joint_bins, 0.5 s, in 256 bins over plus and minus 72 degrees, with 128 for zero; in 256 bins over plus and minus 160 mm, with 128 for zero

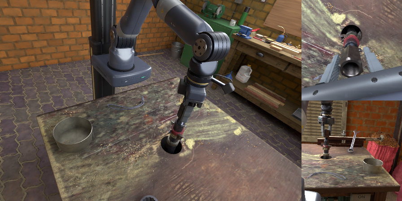R joints 11 47 53 0 80 127, 624 -106 179, 0 0 -100, 68 -74 0, 50. Torso joints 514. Camera 822 -488 529, -54 57 -62, 62 77 16

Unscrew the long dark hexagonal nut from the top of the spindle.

128 128 128 128 128 134 24 128
